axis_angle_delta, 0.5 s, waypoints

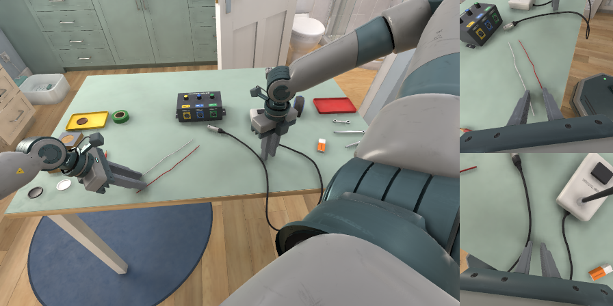R 388 -511 824, 0 0 -100, -24 -97 0, 20. L 596 -153 819, -11 -56 -82, -98 20 0, 33. Camera 111 -58 1398, 48 -47 -74, -70 -71 0

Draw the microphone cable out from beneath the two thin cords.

right position: 1.3 0.1 2.8; rotation: 0.04 -0.21 0.98 1.6; gripper: 3.0
left position: 0.0 0.0 -0.1; rotation: 0.95 0.28 -0.10 0.2
